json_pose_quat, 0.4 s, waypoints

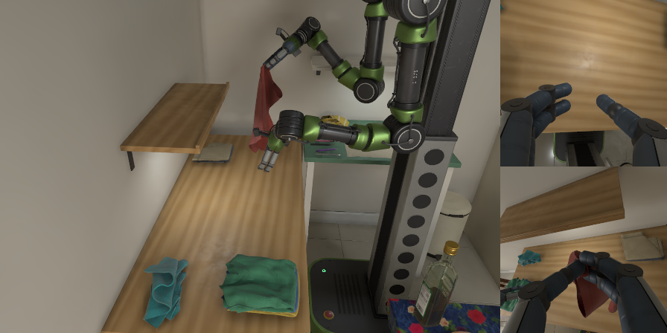R 459 -205 499, 74 29 -60, 12 -95 -30, 0, tips 0 -6 145, 12 4 147, -12 5 146. L 451 159 260, 37 -17 -91, -4 -98 17, 30, tips 0 24 145, 12 -23 147, -12 -23 147. Base. Camera 395 1255 891, 8 -86 -51, -100 -9 -1
{"right": {"position": [0.459, -0.205, 0.499], "rotation": [0.163, -0.895, 0.006, -0.414], "gripper": 0.000, "thumb": [0.000, -0.006, 0.145], "index": [0.012, 0.004, 0.147], "middle": [-0.012, 0.005, 0.146]}, "left": {"position": [0.451, 0.159, 0.260], "rotation": [0.087, 0.978, -0.003, 0.191], "gripper": 0.030, "thumb": [0.000, 0.024, 0.145], "index": [0.012, -0.023, 0.147], "middle": [-0.012, -0.023, 0.147]}, "base": [0.000, 0.000, 0.000]}

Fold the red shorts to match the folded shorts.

{"right": {"position": [0.459, -0.201, 0.502], "rotation": [0.167, -0.891, 0.004, -0.421], "thumb": [0.000, 0.017, 0.131], "index": [0.012, -0.016, 0.136], "middle": [-0.012, -0.013, 0.136]}, "left": {"position": [0.452, 0.158, 0.260]}}
